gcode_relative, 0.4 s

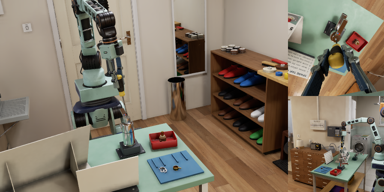R 525 30 367, 5 8 -100, -64 77 3, 31. Base. Camera 1865 -289 838, -88 29 -37, 34 94 -8

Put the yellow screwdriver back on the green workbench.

G91 G1 X-4.4 Y-7.0 Z24.9 A1.0 B0.0 C-2.5 S22.6
